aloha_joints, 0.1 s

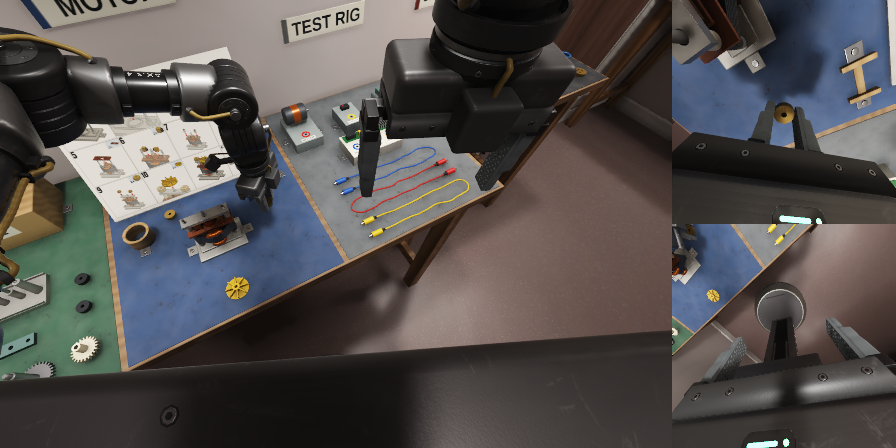R joints 137 21 -82 134 -71 47 -144, 298 -108 403, 0 0 -100, 0 -100 0, 110. L joints 92 15 -110 89 -70 1 57, 540 134 60, 1 0 -100, 96 -29 1, 25. Torso joints 791. Base. Camera 119 -5 620, 52 -4 -85, -7 -100 0
[1.598, 0.270, -1.925, 1.555, -1.224, 0.025, 0.988, 0.23, 2.389, 0.359, -1.426, 2.344, -1.232, 0.826, -2.517, 1.00, 0.791, 0.000, 0.000, 0.000]

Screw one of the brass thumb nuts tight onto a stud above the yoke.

[1.668, 0.316, -1.949, 1.644, -1.221, 0.072, 1.435, 0.19, 2.385, 0.358, -1.426, 2.347, -1.230, 0.820, -2.513, 1.00, 0.793, 0.000, 0.000, 0.000]
